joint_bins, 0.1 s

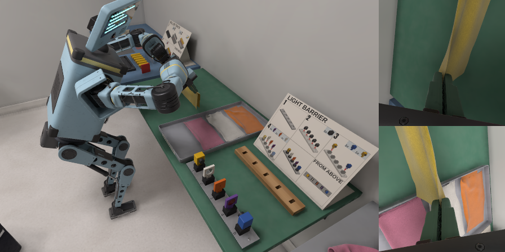R joints 141 56 -101 124 -110 77 -20, 541 -244 173, 56 -1 -83, 83 1 56, 2. L joints 130 8 -88 100 -115 93 2, 539 -35 172, 56 1 -83, -83 -2 -56, 2. Torso joints 348. Base. Camera 6 -1256 830, 35 70 -62, 89 -45 0

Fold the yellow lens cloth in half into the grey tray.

128 128 128 127 128 128 128 1 128 128 128 128 128 128 128 2 128 124 119 128
